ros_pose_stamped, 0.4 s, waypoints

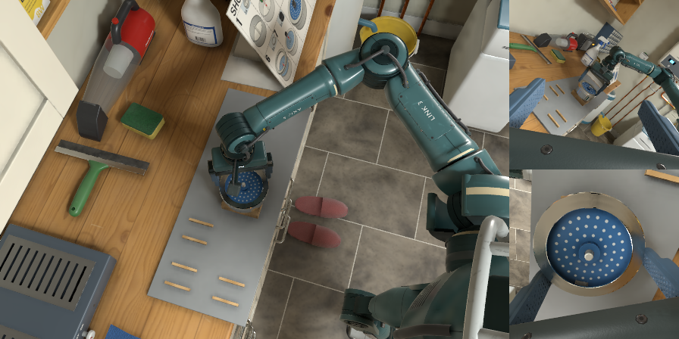R 496 -296 84, 0 0 -100, 95 33 0, 107. L 430 201 298, 35 -94 -7, -84 -34 42, 110. Base. Camera 354 106 1064, 11 -39 -91, -98 -19 -4
right_pose: {position: {x: 0.4963, y: -0.2958, z: 0.0836}, orientation: {x: -0.581, y: -0.814, z: 0.001, w: 0.002}}
right_gripper: {position: 0.1067}
left_pose: {position: {x: 0.4300, y: 0.2011, z: 0.2977}, orientation: {x: 0.678, y: -0.279, z: 0.461, w: 0.500}}
left_gripper: {position: 0.1100}
base: {forward: 0.0000, left: 0.0000, turn_left: 0.000}

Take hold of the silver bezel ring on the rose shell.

right_pose: {position: {x: 0.4792, y: -0.2928, z: 0.0825}, orientation: {x: -0.868, y: -0.496, z: 0.002, w: 0.001}}
right_gripper: {position: 0.1023}
left_pose: {position: {x: 0.4304, y: 0.2013, z: 0.2973}, orientation: {x: 0.678, y: -0.279, z: 0.461, w: 0.500}}
base: {forward: 0.0001, left: 0.0000, turn_left: 0.000}
